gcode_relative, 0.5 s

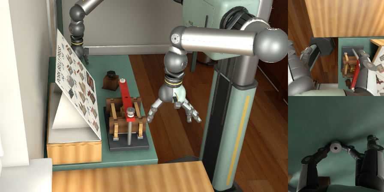R 513 -475 18, 1 0 -100, -58 -81 -1, 27, tips 0 -24 145, 23 85 142, 0 21 146, -23 87 141. L 413 306 223, 0 0 -100, 93 -36 0, 126, tips 0 71 146, 23 -102 129, 0 -73 146, -23 -100 131. Base. Camera 1033 1304 1078, -38 -74 -55, -91 42 6

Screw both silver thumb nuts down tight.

T1 G91 G1 X-1.2 Y2.2 Z16.7 A0.0 B0.0 C0.0 S11.6
T1 M100 (index) 0.0 -2.6 1.3
T1 M100 (ring) 0.0 -0.3 0.0
T2 G91 G1 X0.4 Y-0.7 Z14.1 A0.0 B0.1 C0.5 S126.1
